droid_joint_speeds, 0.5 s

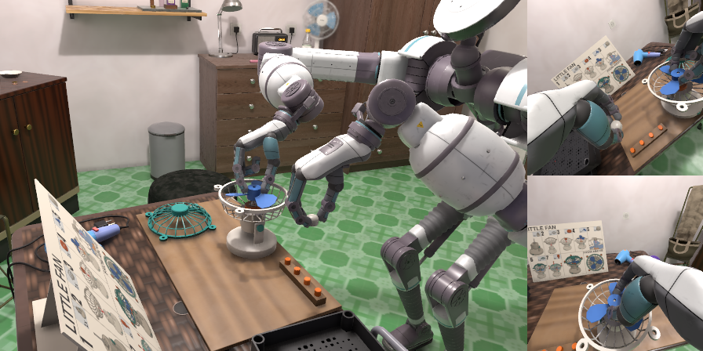R joints 127 41 -94 116 43 -68 121, 802 -2 891, 24 50 -83, 91 -41 2, 12, tips 21 35 153, 24 81 155, 9 55 81. L joints 95 46 -41 112 53 -92 37, 782 212 921, 0 0 -100, -99 16 0, 17, tips 22 -39 153, 33 -76 155, 9 -77 154. Torso joints 276. Base. Camera 1246 836 1338, -45 -80 -40, -88 47 5

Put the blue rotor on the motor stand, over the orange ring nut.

[-0.03, 0.00, -0.01, -0.01, -0.04, 0.01, 0.01, 1.00, 0.000, 0.000, 0.000, 0.000, 0.000, 0.000, 0.000, 0.000, 0.000, 0.00, 0.00, 0.00, 0.00, 0.00, 0.00, 0.00, 0.98, 0.000, 0.000, 0.000, -0.001, 0.003, 0.000, 0.000, 0.000, 0.000, 0.001, 0.000, 0.000, 0.000]
